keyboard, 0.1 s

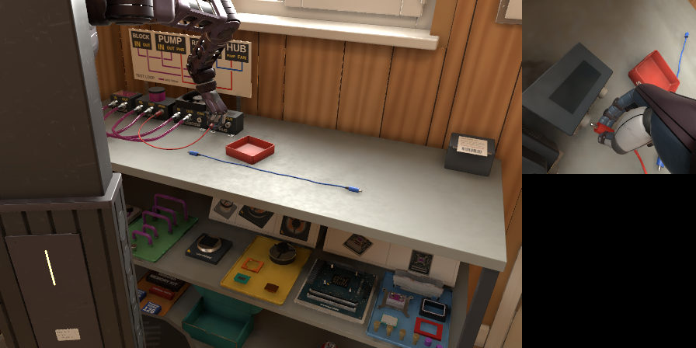R -149 550 1355, -30 94 16, 83 34 -45, 6, tips 9 30 104, 19 47 104, 9 50 106, -8 36 47, -18 35 43. Base. Camera 592, 1 48 88, 100 -2 0

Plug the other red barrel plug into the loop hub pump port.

> x6 middle 0 1 1
